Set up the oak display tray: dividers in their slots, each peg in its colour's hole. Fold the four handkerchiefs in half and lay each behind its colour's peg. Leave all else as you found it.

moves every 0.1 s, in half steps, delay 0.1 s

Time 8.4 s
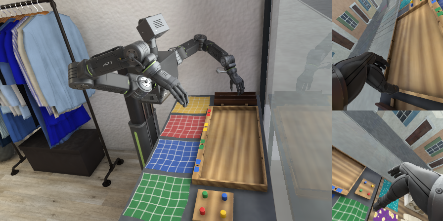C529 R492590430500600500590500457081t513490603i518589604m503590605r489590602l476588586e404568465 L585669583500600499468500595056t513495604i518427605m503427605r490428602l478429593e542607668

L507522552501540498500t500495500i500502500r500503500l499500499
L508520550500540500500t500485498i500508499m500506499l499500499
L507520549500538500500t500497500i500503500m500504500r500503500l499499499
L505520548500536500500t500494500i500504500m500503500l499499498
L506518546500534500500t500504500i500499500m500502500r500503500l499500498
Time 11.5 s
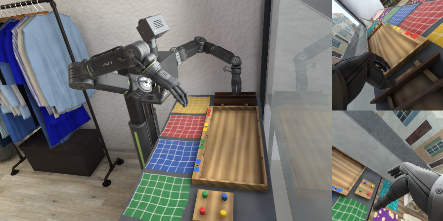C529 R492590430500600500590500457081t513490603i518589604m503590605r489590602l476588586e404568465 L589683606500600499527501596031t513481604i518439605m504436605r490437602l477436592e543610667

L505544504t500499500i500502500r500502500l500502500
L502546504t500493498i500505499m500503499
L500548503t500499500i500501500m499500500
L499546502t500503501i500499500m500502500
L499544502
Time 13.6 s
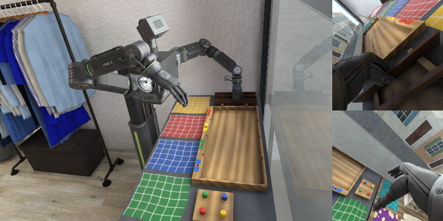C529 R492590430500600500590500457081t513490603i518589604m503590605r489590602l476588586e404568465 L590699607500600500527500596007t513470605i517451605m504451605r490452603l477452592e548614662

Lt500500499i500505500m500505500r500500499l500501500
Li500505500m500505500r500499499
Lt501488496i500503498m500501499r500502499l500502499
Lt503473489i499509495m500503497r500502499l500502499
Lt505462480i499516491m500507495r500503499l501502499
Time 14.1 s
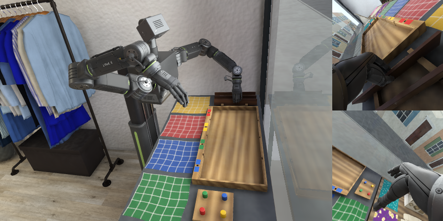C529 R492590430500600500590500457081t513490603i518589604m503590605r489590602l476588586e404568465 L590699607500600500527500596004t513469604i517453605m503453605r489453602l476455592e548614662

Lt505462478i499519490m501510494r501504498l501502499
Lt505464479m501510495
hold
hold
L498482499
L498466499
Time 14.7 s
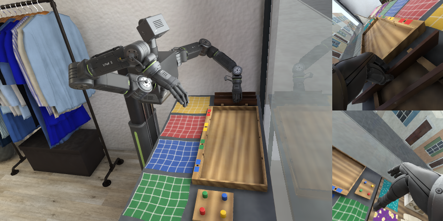C529 R492590430500600500590500457081t513490603i518589604m503590605r489590602l476588586e404568465 L590699607500600500527500596002t513468605i517453605m504453605r490453602l476454592e548614663

L498454499
L497450500
L498452499
L497456498
L495460486i499522490m500510495
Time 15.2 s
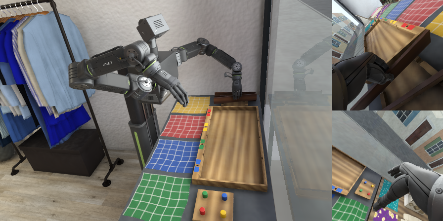C529 R492590430500600500590500457081t513490603i518589604m503590605r489590602l476588586e404568465 L590690606501600500527500596002t514466604i517451605m504453605r490454601l477456591e545612665

L489464470
L485468452
L480474436t502467480i498523488
L477482429
L477488426
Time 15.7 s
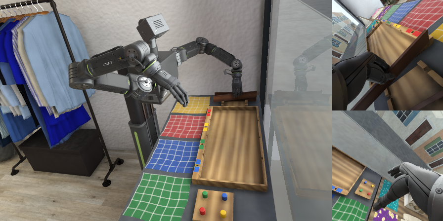C529 R492590430500600500590500457081t513490603i518589604m503590605r489590602l476588586e404568465 L588684599500600500527500596002t515466604i518451606m503453605r490454601l477456591e547611664

L478494428e532490473
L478496428
L475498428
L477498426
L476498424
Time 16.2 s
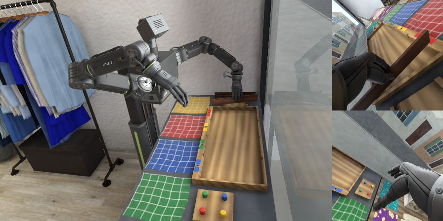C529 R492590430500600500590500457081t513490603i518589604m503590605r489590602l476588586e404568465 L584683584500600500527500596001t515466604i518451606m503453605r490455601l477456591e553609658

L476498421
L474500420t501467480e537492448
L472500418e539490442
L474498417e539486439
L472498416
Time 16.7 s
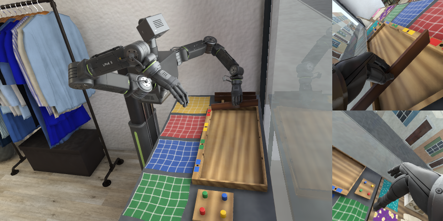C529 R492590430500600500590500457081t513490603i518589604m503590605r489590602l476588586e404568465 L579684568500600500527499596002t515466604i518451606m503453605r490454601l477456591e560607648

L472498416500500500500
L470498415
L472498413t500467481i498523488r500502499
L472498413e530484421
L473498411
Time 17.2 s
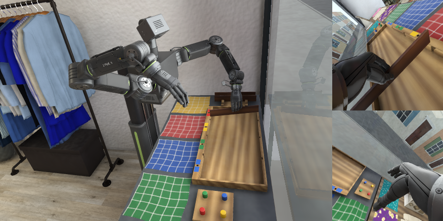C529 R492590429500600500590500457081t513490603i518589604m503590605r489590602l476588586e404569465 L574684550500600501527499596002t514466604i518451606m503453605r490454601l477456591e567605634

L473498411
L472498413
L472498413
L472498416t500467481r500502500l501500500e512488412
L473498414e508490407
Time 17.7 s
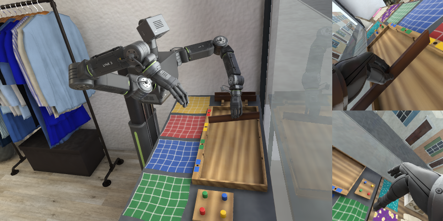C529 R492590429500600500590500457081t513490603i518589604m503590605r489590602l476588586e404569465 L569684532500600501527499596002t514466604i518451606m503453605r490454601l477456591e571603616

L473498414e504492409
L472498416e500498411
L474498417t500467481m501511494r500504499e496504416
L474498420e493502421
L476498421e490506421
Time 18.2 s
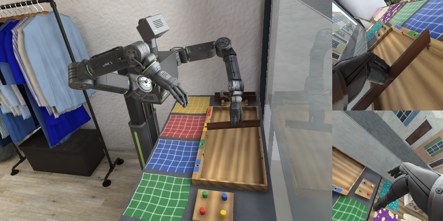C529 R492591429500600500590500457081t513490603i518589604m503590605r489590602l476588586e404568465 L564684515500600501527499596002t514466604i518451606m504453605r489455602l478456591e571602599

L475498422e488508425
L476498424e485512428
L477498426e485520432
L477498429e484528439
L478498432e483530441
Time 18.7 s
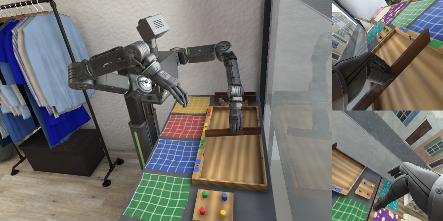C529 R492591429500600500590500457081t513490603i518589604m503590605r489590602l476588586e404568465 L559684499500600501527499596002t514466604i518452606m504453605r489455602l478456591e569605585

L478500435t499467481r501504498l499500500e481528442
L480498436e478520442
L480502439e475522442
L481504442e474520447
L483508446e473522448
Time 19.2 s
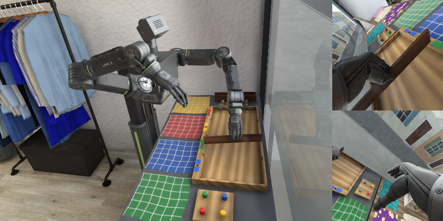C529 R492590429500600500590500457081t513490603i518589604m503590605r489590602l476588586e404568465 L555684486500600501527499596002t514467604i518452606m504453605r490455602l477456591e564610574

L483508448
L483510451
L484510454e474544461
L486510458e474548464
L487508463e475548472
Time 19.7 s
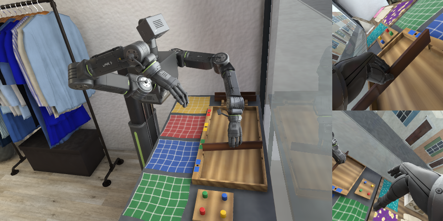C529 R492591429500600500590500457081t513490603i518589604m503590605r489590602l476588586e404568465 L552686475500600501527499596002t514467604i518452605m504453605r490455602l477456591e559616565

L492506477t498468482i498523488m500510495
hold
hold
hold
L499498502
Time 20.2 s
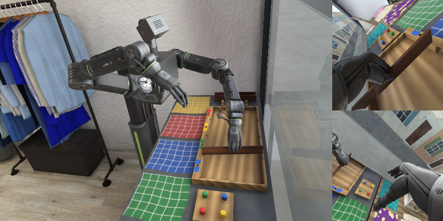C529 R492590429500600500590500457081t513490603i518589604m503590605r489590602l476588586e404568465 L551687471500600501527499596002t513467605i518452605m504453605r490455602l477456591e557620563

hold
hold
L498500503500502500500
L498502503500504500500
L498504503500506500500e495524496
L498506503500508500500e494530498
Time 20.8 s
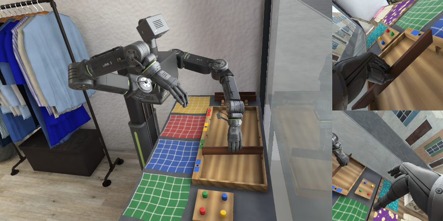C529 R492590429500600500590500457081t513490603i518589604m503590605r489590602l476588586e404568465 L551688471500600501529499596002t513467605i518452605m504453605r490455602l477456591e557621563

L500506503500510500500e492532501
L500508503500510500500r501505498l501501500e490530500
L498508503500510500500e490526493
L498508503501510498500e489522495
L498506503501508498500e491520496
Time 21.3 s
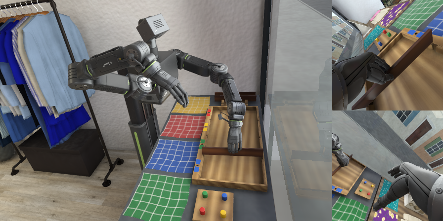C529 R492591429500600500590500457081t513490603i518589604m503590605r489590602l476588586e404568465 L551690471500600501535499594002t513467605i519452605m504453605r490455602l477456591e555627563

L498504503501506498500e491520496
L499502504500504500500e494514498
hold
hold
L499498502
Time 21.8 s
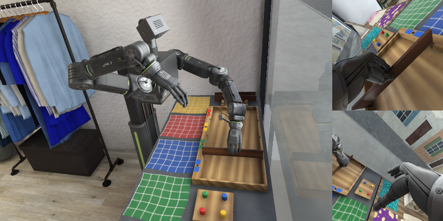C529 R492590429500600500590500457081t513490603i518589604m503590605r489590602l476588586e404568465 L551691471500600502538498593002t513467605i519452605m504453605r490455602l477456591e555629563

L499498502
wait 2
L500502503
L500506503e494514498
L498508503501500498500e491518499
L498508503
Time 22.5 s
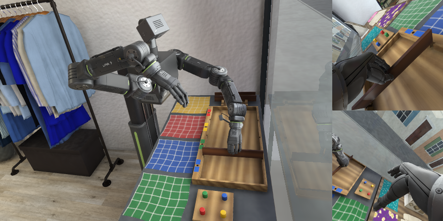C529 R492591429500600500590500457081t513490603i518589604m503590605r489590602l476588586e404568465 L551691471500600502538498593002t513467605i519452605m504453605r490455602l477456591e554631563

L498508503
L500506503
hold
hold
Li498523487
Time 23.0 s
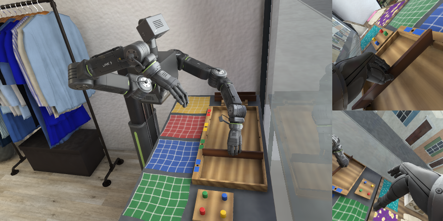C529 R492591429500600500590500457081t513490603i518589604m503590605r489590602l476588586e404568465 L551693471501600502538497593002t513467605i519452605m504453605r490455602l477456591e553632562

hold
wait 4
L499496504
hold
hold
hold
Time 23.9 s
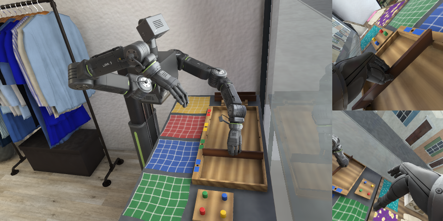C529 R492591429500600500590500457081t513490603i518589604m503590605r489590602l476588586e404568465 L551693471501600502538497592002t513467605i517453605m504453605r490455602l477456591e553632563

L500502503
L500504503
L499508502
L500510503
L500514503
L500514503
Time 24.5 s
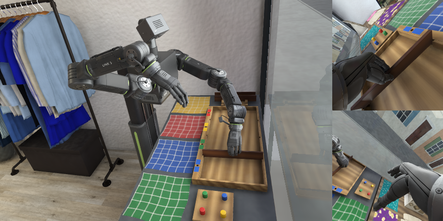C529 R492590429500600500590500457081t513490603i518589604m503590605r489590602l476588586e404568465 L551694471501600502538497592002t513467605i517453605m504453605r490455602l478456591e553633562

L500514503
L502514501
L503514502
L502512501t500467482m500509496l499501500
hold
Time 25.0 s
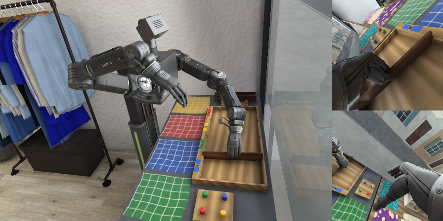C529 R492590429500600500590500457081t513490603i518589604m503590605r489590602l476588586e404568465 L551697471501600502538498592002t513467605i517453605m504454605r490455602l477456591e551635562

hold
L500500503
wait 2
L500500503
L500502503
L500504503
L500506503
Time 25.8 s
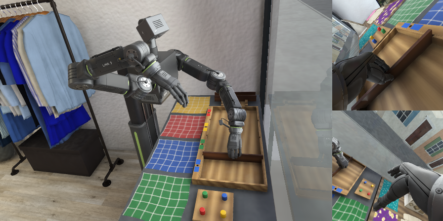C529 R492590429500600500590500457081t513490603i518589604m503590605r489590602l476588586e404568465 L551698471501600502538498592002t513468605i517453605m502454605r490455602l476457591e551635562

L500508503i499522488m502509495r500505497l501501499
L500510503
hold
L499512504m500507496r501504498l501501500
hold
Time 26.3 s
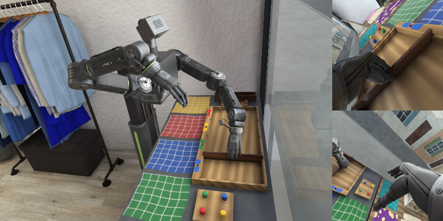C529 R492590429500600500590500457081t513490603i518589604m503590605r489590602l476588586e404568465 L551699471501600502538498593002t513468605i518453605m505454604r490456601l477457591e551636561

hold
L499506504
L499504504
L499500504
L499496504
L499492504t501466481i498521489m499506498r500503499
L499490504
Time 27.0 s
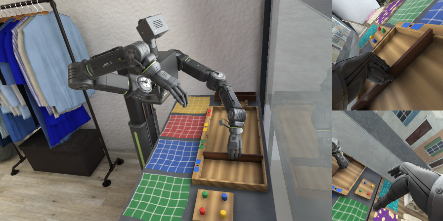C529 R492591429500600500590500457081t513490603i518589604m503590605r489590602l476588586e404568465 L551699471501600502538498593002t513468605i518453605m505454604r490456601l477457591e551635562

L499490504
Lm500508496r500504498l500502499
hold
hold
L500500503
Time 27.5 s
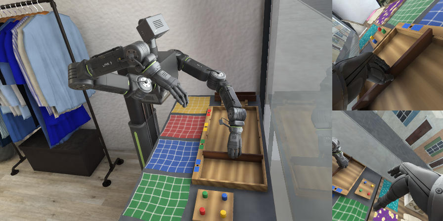C529 R492590429500600500590500457081t513490603i518589604m503590605r489590602l476588586e404568465 L551698471501600502538497593002t512468605i518453605m503454605r489456601l477458591e552635562

L500504503
L499506504
L499508504
L500510503
L500510503
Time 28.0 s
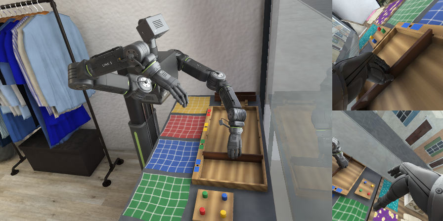C529 R492590429500600500590500457081t513490603i518589604m503590605r489590602l476588586e404568465 L551699471501600502538498592002t512468605i518453605m503454604r489456601l477458591e551636562

hold
hold
hold
L499504504t500473487i499516492m501505497r501502499l501500500
L499498504t500490497i500506498m500502499r500501500l501500500
Lt500501500i500499500m500499500r500499500l500499500
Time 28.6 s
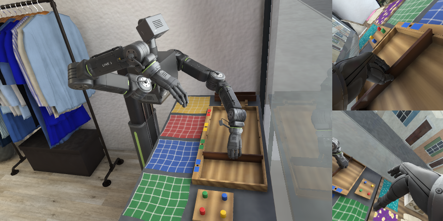C529 R492590429500600500590500457081t513490603i518589604m503590605r489590602l476588586e404568465 L551699471501600502538498592002t512468605i517453605m503454604r490456601l477458591e551636561

Lt500501500i501499500m500499500r500499500
L499498504t500501500i500498500m500498500r500498500l499498500
Lt500502500i500498500m500498500r500497500l499497500
Lt500506499i500495500m500494500r500494500l499493500
Lt500511499i500488500m500489500r500491500l499486501
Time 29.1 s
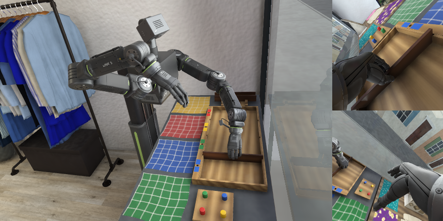C529 R492590429500600500590500457081t513490603i518589604m503590605r489590602l476588586e404568465 L551699471501600502538497593011t513473605i518449605m503450604r489451601l476453591e551636562

Lr500491501
Lt500505500i500494500m500494501r500492501l499491501
Li500501500l501495500
Li500502500
Li500501500
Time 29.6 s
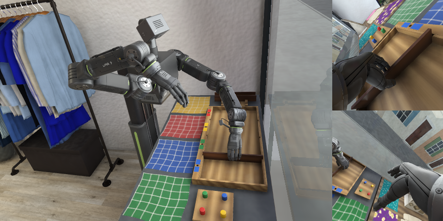C529 R492590429500600500590500457081t513490603i518589604m503590605r489590602l476588586e404568465 L551699471501600502538497593028t513481605i518440605m503440605r489441602l476440592e551636562

hold
Ll500499500
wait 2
L500478503
L499456504497500500500
L499440504496500502500
L499436504e522466511
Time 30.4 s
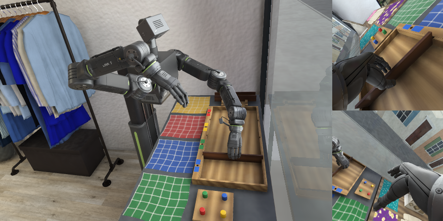C529 R492591429500600500590500457081t513490603i518589604m503590605r489590602l476588586e404568465 L551694471501600501538498593028t513481605i518441605m503440605r489440602l477438592e553633563

L501444508496500502500
L503452517
L510460541
L518466564
L524474586
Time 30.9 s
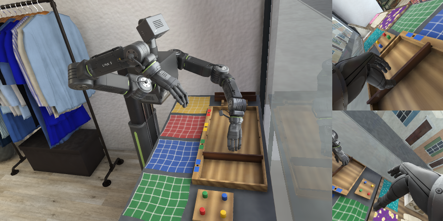C529 R492591429500600500590500457081t513490603i518589604m503590605r489590602l476588586e404568465 L553684476500600500538500593028t513481605i518441605m503440605r489440602l477438592e560628570

L528480601e549486597
L527488606e543488598
L528494604e535492599
L527498603e527494596
L528500604e521496597
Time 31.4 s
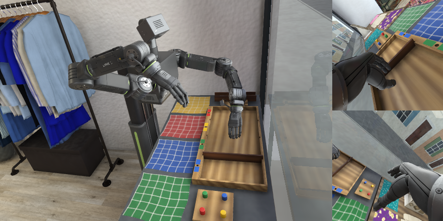C529 R492590429500600500590500457081t513490603i518589604m503590605r489590602l476588586e404568465 L558682495500600499538501593028t513481605i518441605m503440605r489440602l477438592e568626589

L528500609e516496601
L530502613e512496600
L531502614
L530502615
L532500617
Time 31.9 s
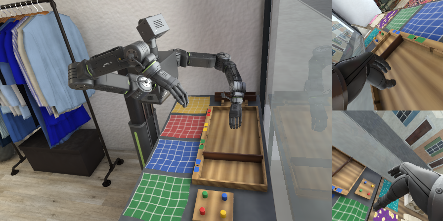C529 R492590429500600500590500457081t513490603i518589604m503590605r489590602l476588586e404568465 L564682516500600499538501593028t513481605i518441605m503440605r489440602l477438592e570625610

L532500619
L532500619
L531502621e477490600
L533502622e472486601
L533502622
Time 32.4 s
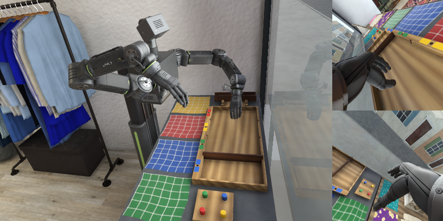C529 R492590429500600500590500457081t513490603i518589604m503590605r489590602l476588586e404568465 L571682539500600499538501593028t513481605i518441605m503440605r489440602l477438592e567623631

L534502621
L532500619
L531500618
L530500615
L531502614
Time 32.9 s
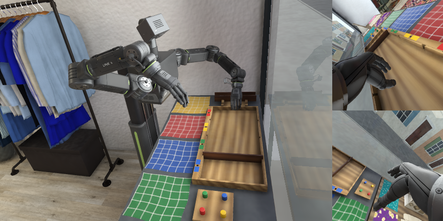C529 R492590429500600500590500457081t513490603i518589604m503590605r489590602l476588586e404568465 L577682563500600499538501593028t513481605i518441605m503440605r489440602l477438592e558622649

L531500611
L529500610
L529500607
L527500603
L526500600
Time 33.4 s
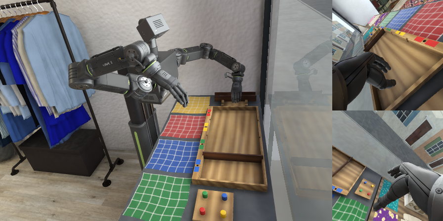C529 R492590430500600500590500457081t513490603i518589604m503590605r489590602l476588586e404568465 L584682584500600499538501593028t513481605i518441605m503440605r489440602l477438592e550619660

L525500595
L525500592
L523500588
L522500582
L521504577
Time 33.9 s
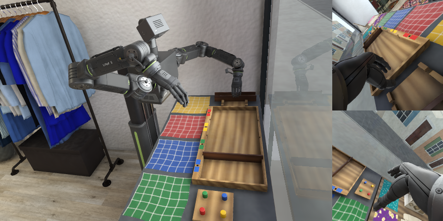C529 R492590430500600500590500457081t513490603i518589604m503590605r489590602l476588586e404568465 L589682603500600499538501593028t513481605i518441605m503440605r489440602l477438592e544617666

L519510573
L518518567
L516524563
L513528557
L511528550e504500498
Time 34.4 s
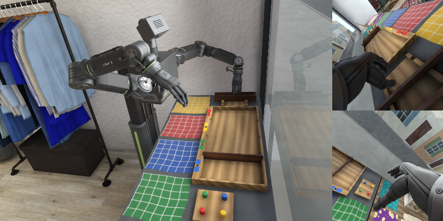C529 R492590430500600500590500457081t513490603i518589604m503590605r489590602l476588586e404568465 L593686616500600499538501593028t513481605i518441605m503440605r489440602l477438592e543617667

L508520533
hold
hold
hold
L499498502
hold
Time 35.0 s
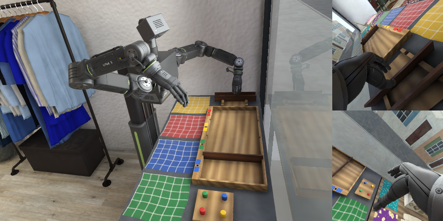C529 R492590430500600500590500457081t513490603i518589604m503590605r489590602l476588586e404568465 L594689620500600500538500593028t513481605i518441605m503440605r489440602l477438592e543617667

L499502502
L497510500
L497520500
L497528500
L497532500
L497534500
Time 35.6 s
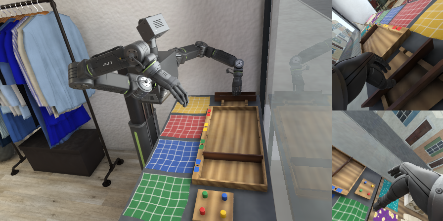C529 R492590430500600500590500457081t513490603i518589604m503590605r489590602l476588586e404568465 L594693620500600500538500593028t513481605i518441605m503440605r489440602l477438592e544618666

L496534499
L496530499501502498500
L497522500
hold
L498504499500500500500
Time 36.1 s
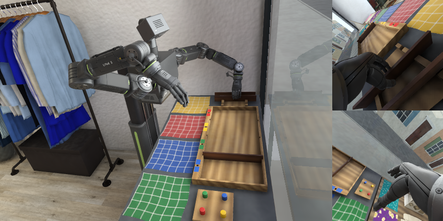C529 R492590430500600500590500457081t513490603i518589604m503590605r489590602l476588586e404568465 L593698620500600500539500592028t513481605i518441605m503440605r489440602l477438592e545620665

hold
Lt500494500i500505500m501505500r500505500l500505500
hold
Lt500494500i500505500m500505500r500505500l500505500
L499500502t500495500i500505500m500505500r500505500l500505500
